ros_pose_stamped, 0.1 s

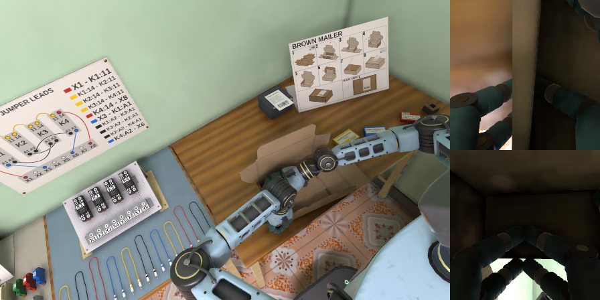R 463 63 68, 23 88 -42, -97 25 0, 0, tips 19 -7 130, 19 6 130, -19 4 130, -19 -9 130. L 371 97 17, 0 8 -100, -13 -99 -8, 3, tips 18 12 128, 19 -7 128, -19 -5 133, -19 5 133. Base. Camera 105 281 888, 59 -18 -79, -50 -85 -18
right_pose: {position: {x: 0.4633, y: 0.0635, z: 0.0685}, orientation: {x: -0.516, y: 0.664, z: 0.331, w: 0.428}}
right_gripper: {position: 0.0000}
right_thumb: {thumb_x: 0.0185, thumb_y: -0.0066, thumb_z: 0.1305}
right_index: {index_x: 0.0186, index_y: 0.0064, index_z: 0.1305}
right_middle: {middle_x: -0.0186, middle_y: 0.0044, middle_z: 0.1300}
right_ring: {ring_x: -0.0186, ring_y: -0.0088, ring_z: 0.1302}
left_pose: {position: {x: 0.3710, y: 0.0971, z: 0.0166}, orientation: {x: -0.997, y: 0.063, z: 0.005, w: 0.042}}
left_gripper: {position: 0.0033}
left_thumb: {thumb_x: 0.0185, thumb_y: 0.0124, thumb_z: 0.1285}
left_index: {index_x: 0.0186, index_y: -0.0071, index_z: 0.1281}
left_middle: {middle_x: -0.0186, middle_y: -0.0047, middle_z: 0.1326}
left_ring: {ring_x: -0.0186, ring_y: 0.0048, ring_z: 0.1325}
base: {forward: 0.0000, left: 0.0000, turn_left: 0.000}

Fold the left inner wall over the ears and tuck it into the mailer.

right_pose: {position: {x: 0.4630, y: 0.0609, z: 0.0707}, orientation: {x: -0.517, y: 0.666, z: 0.330, w: 0.425}}
right_thumb: {thumb_x: 0.0185, thumb_y: -0.0041, thumb_z: 0.1296}
right_index: {index_x: 0.0186, index_y: 0.0034, index_z: 0.1285}
right_middle: {middle_x: -0.0186, middle_y: 0.0007, middle_z: 0.1284}
right_ring: {ring_x: -0.0186, ring_y: -0.0057, ring_z: 0.1292}
left_pose: {position: {x: 0.3710, y: 0.0978, z: 0.0120}, orientation: {x: -0.997, y: 0.063, z: 0.009, w: 0.043}}
left_gripper: {position: 0.0000}
left_thumb: {thumb_x: 0.0185, thumb_y: 0.0001, thumb_z: 0.1230}
left_index: {index_x: 0.0196, index_y: 0.0139, index_z: 0.1162}
left_middle: {middle_x: -0.0186, middle_y: 0.0302, middle_z: 0.1084}
left_ring: {ring_x: -0.0186, ring_y: -0.0300, ring_z: 0.1082}
base: {forward: 0.0001, left: 0.0000, turn_left: 0.000}
